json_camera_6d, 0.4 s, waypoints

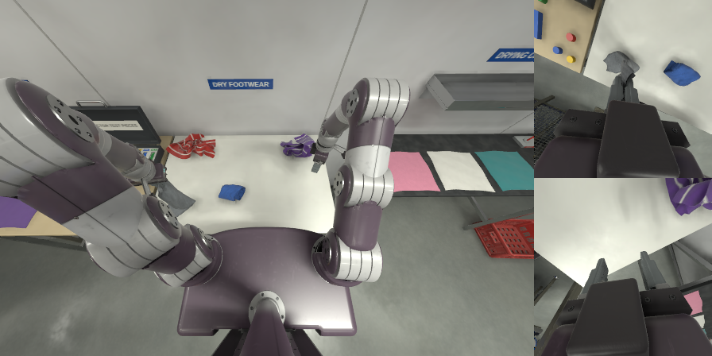R 227 -64 815, 0 49 87, 35 -82 46, 60. L -384 16 637, -19 27 94, 96 -15 24, 8. Base. Head 0 60. Camera 1687, 0 -50 -87
{"right": {"position": [0.227, -0.064, 0.815], "rotation": [-0.938, -0.301, 0.170, 0.346, -0.818, 0.459], "gripper": 0.060}, "left": {"position": [-0.384, 0.016, 0.637], "rotation": [-0.211, -0.950, 0.231, 0.958, -0.155, 0.241], "gripper": 0.008}, "base": [0.000, 0.000, 0.000], "head": [0.000, 1.048]}

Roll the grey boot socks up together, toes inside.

{"right": {"position": [0.227, -0.064, 0.815], "rotation": [-0.938, -0.301, 0.170, 0.346, -0.818, 0.460], "gripper": 0.060}, "left": {"position": [-0.384, 0.016, 0.638], "rotation": [-0.210, -0.950, 0.231, 0.958, -0.154, 0.240], "gripper": 0.008}, "base": [0.000, 0.000, 0.000], "head": [0.000, 1.048]}
